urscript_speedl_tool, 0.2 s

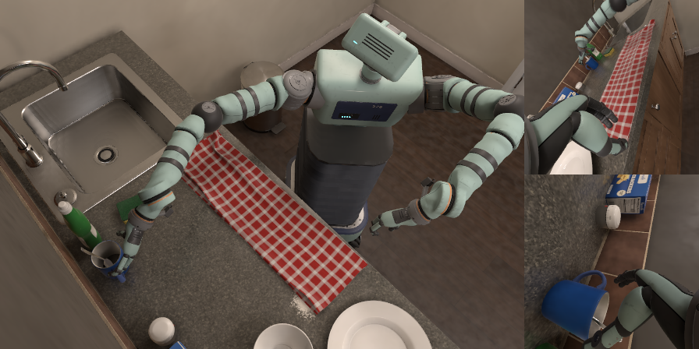R -360 1051 388, -74 67 -3, 4 0 -100, 81, tips 13 -14 100, 18 95 100, 4 98 100. L 348 1036 455, -1 100 0, 99 1 13, 29, tips 13 -19 105, 18 -60 105, 4 -60 105. Camera 1159, 2 86 51, 100 -2 0

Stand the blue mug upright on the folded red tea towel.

speedl(in_tool([0.004, 0.001, 0.123, 0.00, 0.00, 0.00]), a=5) # right
rq_move(0) # right
set_thumb([0.002, 0.049, 0.011]) # right
set_index([0.001, -0.038, 0.012]) # right
set_middle([0.000, -0.023, 0.004]) # right
speedl(in_tool([0.000, 0.000, 0.000, 0.00, 0.00, 0.00]), a=5) # left
rq_move(164) # left
set_thumb([0.000, 0.000, 0.000]) # left
set_index([0.000, 0.000, 0.000]) # left
set_middle([0.000, 0.000, 0.000]) # left
